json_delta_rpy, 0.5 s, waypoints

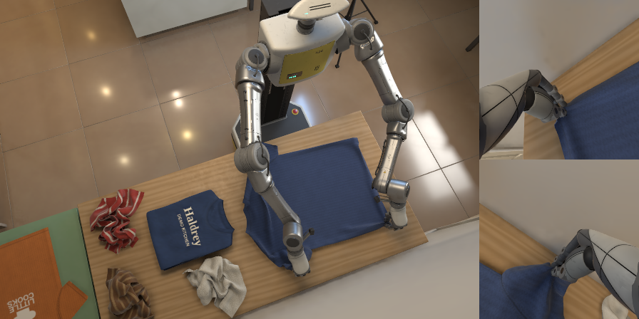R 871 -285 889, 3 0 -100, 100 -1 3, 0, tips 17 40 135, 24 53 135, 7 54 136, -11 51 132. L 834 176 842, 0 0 -100, -100 1 0, 0, tips 17 -41 135, 25 -56 136, 6 -55 137, -11 -52 132. Base. Camera 845 -553 2459, -31 11 -94, 34 94 0

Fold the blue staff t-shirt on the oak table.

{"right": {"position": {"x": 5.2, "y": -5.5, "z": 62.9}, "rotation": {"roll": 0.1, "pitch": -3.2, "yaw": 0.0}, "thumb": {"thumb_x": 2.7, "thumb_y": 25.4, "thumb_z": -9.6}, "index": {"index_x": -2.4, "index_y": -13.8, "index_z": -6.2}, "middle": {"middle_x": -1.0, "middle_y": -7.9, "middle_z": -4.3}, "ring": {"ring_x": 0.0, "ring_y": 0.1, "ring_z": -0.1}}, "left": {"position": {"x": 0.1, "y": 0.4, "z": -0.3}, "thumb": {"thumb_x": 3.0, "thumb_y": -24.8, "thumb_z": -9.9}, "index": {"index_x": -2.8, "index_y": 12.9, "index_z": -5.2}, "middle": {"middle_x": -0.2, "middle_y": 9.9, "middle_z": -5.3}, "ring": {"ring_x": 0.0, "ring_y": 0.1, "ring_z": 0.0}}, "base": {"forward": 0.1, "left": -0.1, "turn_left": 0.0}}
